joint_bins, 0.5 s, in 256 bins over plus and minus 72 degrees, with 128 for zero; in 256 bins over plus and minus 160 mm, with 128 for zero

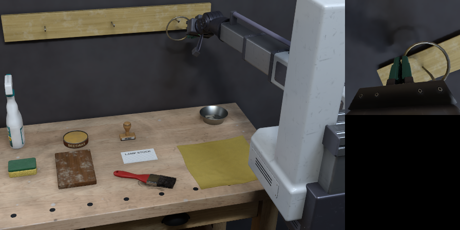R joints -12 133 133 -1 -32 18, 855 163 382, 83 16 -53, -3 97 25, 4. Torso joints 890. Base. Camera -934 716 1075, 84 -23 -49, -25 -97 2

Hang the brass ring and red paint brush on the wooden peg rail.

128 137 137 128 119 127 0 128 128 128 128
